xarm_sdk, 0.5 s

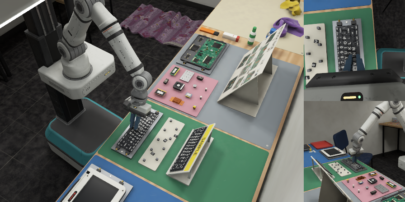R 572 -136 36, 4 -37 -93, -99 -12 0, 12. Camera 1119 -731 1085, -40 54 -74, 80 60 -1
arm.set_servo_cartesian([572.2, -136.3, 36.0, 180.0, -21.8, -83.1])
arm.set_gripper_position(89)

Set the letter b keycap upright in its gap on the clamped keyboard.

arm.set_servo_cartesian([572.1, -136.1, 32.3, 180.0, -21.8, -83.6])
arm.set_gripper_position(205)
